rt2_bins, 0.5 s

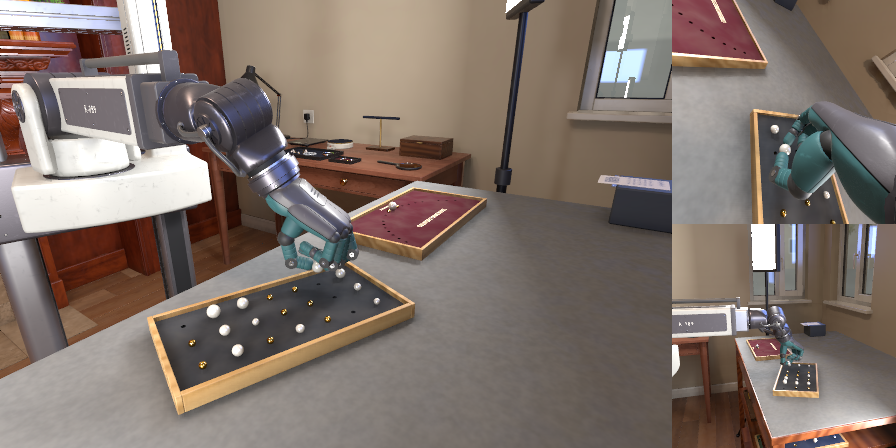R 578 207 30, -7 -8 -99, 62 78 -11, 0, tips 18 33 104, 19 60 104, 7 33 78, -8 30 70, -17 31 63. Camera 998 -50 282, -77 53 -34, 57 82 -2

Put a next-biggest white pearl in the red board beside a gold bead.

0 125 138 137 130 128 130 255 128 128 128 128 128 128 128 128 128 128 128 128 128 128 128
